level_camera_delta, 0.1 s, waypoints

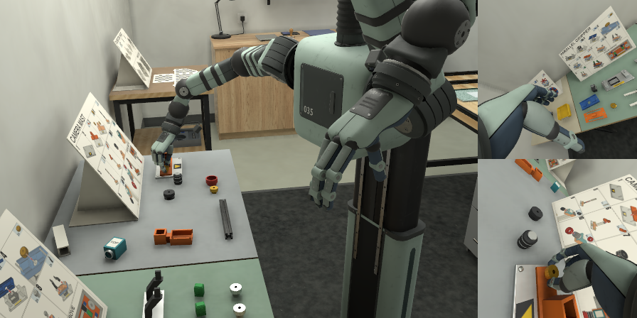R -266 678 1420, 0 100 0, -61 0 -79, 6, tips 5 26 105, 23 52 105, 5 38 58, -8 35 53. L 125 268 502, 0 100 0, 87 0 49, 81, tips 13 10 103, 18 -89 104, 3 -89 105, -11 -90 102. Base. Camera 710, -1 42 91, 100 3 0

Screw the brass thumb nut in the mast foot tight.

R500500499499500500494t512512495i493488495m500500499r500500499 L500500500500500500500 B500500500
